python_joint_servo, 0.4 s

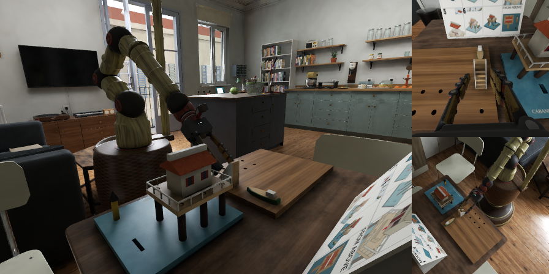R joints -16 -58 96 95 53 -8 132, 545 113 825, 78 10 -62, 13 -99 0, 54. Torso joints 52. Camera 1006 -272 1062, -79 56 -25, 58 81 -3
arm.servo_j([-0.276, -1.008, 1.676, 1.663, 0.931, -0.146, 2.306])
arm.gripper.move(0.054)
torso.move(0.052)

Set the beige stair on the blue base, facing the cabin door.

arm.servo_j([-0.272, -0.892, 1.680, 1.606, 0.640, -0.197, 2.594])
arm.gripper.move(0.027)
